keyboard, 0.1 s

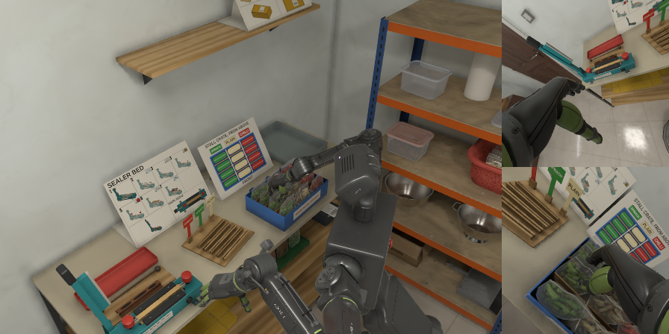R 65 1256 1448, -3 100 3, -89 -4 45, 16, tips 15 33 125, 22 64 125, 5 62 125, -10 40 66, -21 39 59. L -99 1016 749, 0 100 0, 93 0 -37, 96, tips 15 12 123, 21 -106 124, 4 -106 125, -13 -107 122, -28 -104 102. Base. Camera 1361, -2 60 80, 100 4 0

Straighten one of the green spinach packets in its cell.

R> x16 index -1 -4 0 middle 0 -3 -1
